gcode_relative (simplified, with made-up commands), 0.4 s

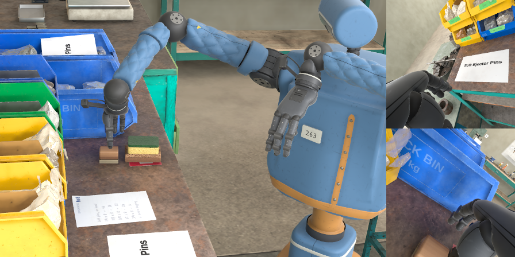R 401 -589 82, 0 -1 -100, -79 -62 0, 80, tips 17 -2 124, 28 95 125, 6 95 125, -17 95 121. L 433 -15 274, 0 0 -100, -100 0 0, 96, tips 17 13 122, 29 -106 123, 6 -107 125, -18 -107 121. Camera 1766 528 980, -77 -46 -44, -54 84 6

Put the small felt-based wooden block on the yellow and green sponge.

T1 G91 G1 X5.1 Y-6.3 Z-13.0 A0.0 B0.0 C0.0 S80.0
T2 G91 G1 X-0.8 Y0.5 Z0.3
